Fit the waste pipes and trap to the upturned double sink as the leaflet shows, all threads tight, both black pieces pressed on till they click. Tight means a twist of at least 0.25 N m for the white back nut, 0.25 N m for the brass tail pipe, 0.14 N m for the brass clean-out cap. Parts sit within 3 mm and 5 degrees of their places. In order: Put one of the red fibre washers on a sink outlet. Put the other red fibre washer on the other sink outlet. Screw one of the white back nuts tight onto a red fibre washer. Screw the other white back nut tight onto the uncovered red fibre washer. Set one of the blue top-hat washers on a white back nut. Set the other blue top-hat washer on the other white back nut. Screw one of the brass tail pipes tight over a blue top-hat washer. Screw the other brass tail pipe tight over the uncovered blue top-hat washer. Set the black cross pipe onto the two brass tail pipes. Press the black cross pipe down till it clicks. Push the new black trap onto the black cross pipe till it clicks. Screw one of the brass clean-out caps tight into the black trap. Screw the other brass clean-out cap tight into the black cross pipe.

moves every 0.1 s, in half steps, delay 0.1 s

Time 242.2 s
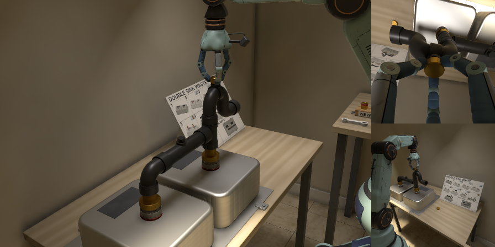C523 R514575519500600501408500461025t500481646i520510646m483511646e599519497

R500500502500618500500
R500500502500618500500
R501500504500620500500
R501500504500620500500
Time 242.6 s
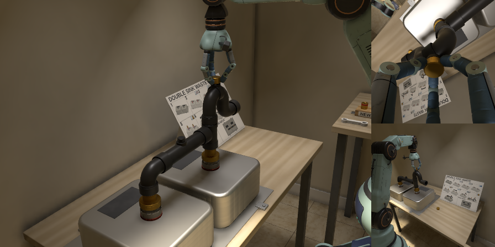C523 R515575519500600501407500537025t500481646i520509646m483510646e599519497

R501500504498618500500t500518491i474490486m520487488
R501500504498620500500
R501500504500618500500
R502500502500620500500
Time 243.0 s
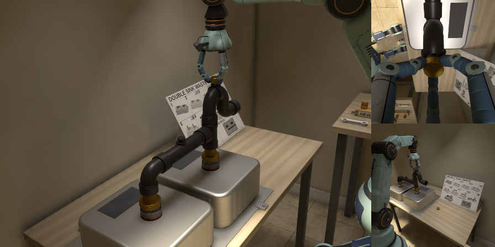C523 R515575519500600500482500598025t500480646i520509646m483509645e599519497

R502500502500620500500
R501500504500620498500
R502500502500618498500
R502500502500616500500
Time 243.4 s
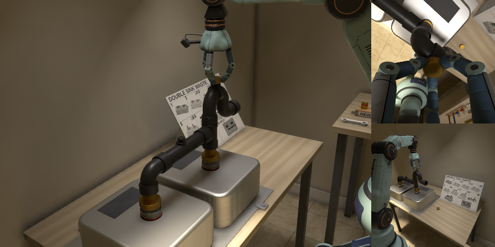C523 R514575519500600500557500582025t500480646i519509646m482509646e598520497

R504500503500590500500
R504500503500564500500t500515493i482493490m517492491
R502500502500534500500t500505498i494497498m506497498
R504500503500514500500t500499500i501500500m500501500
